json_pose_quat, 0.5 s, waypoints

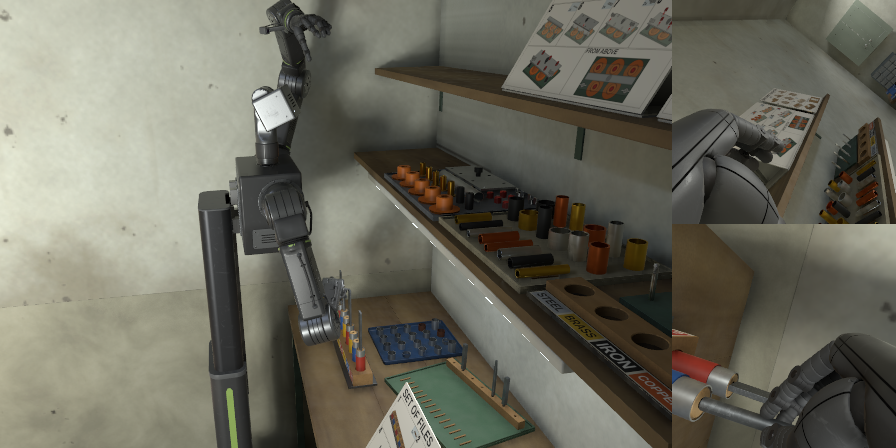R 286 133 972, 69 47 -54, -55 83 2, 3, tips 11 29 104, 20 44 105, 6 46 105, -9 36 47, -18 35 43. L 181 -83 1789, 30 -53 -80, -18 79 -59, 81, tips 13 10 103, 18 -89 104, 3 -90 105, -11 -90 102, -24 -88 86. Base. Camera -72 -1580 1816, 19 93 -32, 98 -20 -2
{"right": {"position": [0.286, 0.133, 0.972], "rotation": [0.456, -0.249, 0.842, 0.146], "gripper": 0.003, "thumb": [0.011, 0.029, 0.104], "index": [0.020, 0.044, 0.105], "middle": [0.006, 0.046, 0.105], "ring": [-0.009, 0.036, 0.047], "little": [-0.018, 0.035, 0.043]}, "left": {"position": [0.181, -0.083, 1.789], "rotation": [0.115, -0.135, 0.938, -0.298], "gripper": 0.081, "thumb": [0.013, 0.010, 0.103], "index": [0.018, -0.089, 0.104], "middle": [0.003, -0.090, 0.105], "ring": [-0.011, -0.090, 0.102], "little": [-0.024, -0.088, 0.086]}, "base": [0.000, 0.000, 0.000]}

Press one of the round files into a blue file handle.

{"right": {"position": [0.287, 0.133, 0.960], "rotation": [0.455, -0.250, 0.842, 0.145], "gripper": 0.000, "thumb": [0.017, 0.059, 0.089], "index": [0.016, 0.027, 0.097], "middle": [0.004, 0.030, 0.096], "ring": [-0.009, 0.035, 0.047]}, "left": {"position": [0.180, -0.083, 1.789]}}
